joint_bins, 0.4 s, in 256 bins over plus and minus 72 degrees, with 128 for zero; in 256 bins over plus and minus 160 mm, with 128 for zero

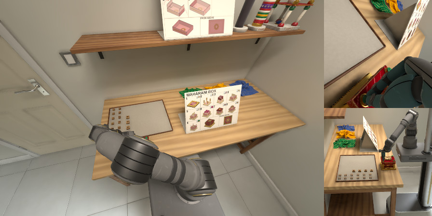R joints -80 39 -32 96 -9 75 134, 338 256 100, 1 0 -100, 18 -98 0, 0, tips 12 34 105, 16 42 105, 6 36 57. Torso joints 544. Base. Camera 16 142 714, 65 -15 -75, -23 -97 0

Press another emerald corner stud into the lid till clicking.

127 116 123 143 122 123 126 2 128 131 127 128 127 128 128 129 126 129 128 128 128
